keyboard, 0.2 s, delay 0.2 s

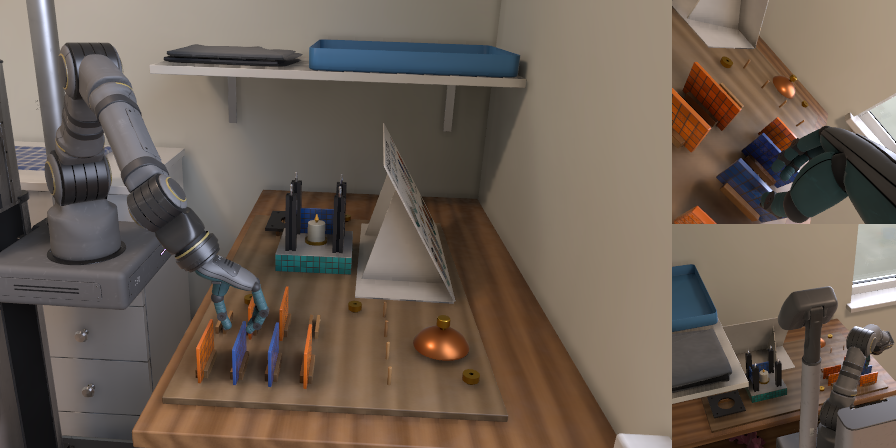R -130 452 805, 0 100 0, 100 0 -4, 22, tips 12 22 105, 20 56 106, 5 57 105. Base. Camera 1344, 1 34 94, 100 -3 0

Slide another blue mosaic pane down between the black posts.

> f16 s1 x5 thumb 0 4 0 index 0 -4 0 middle 0 -3 0
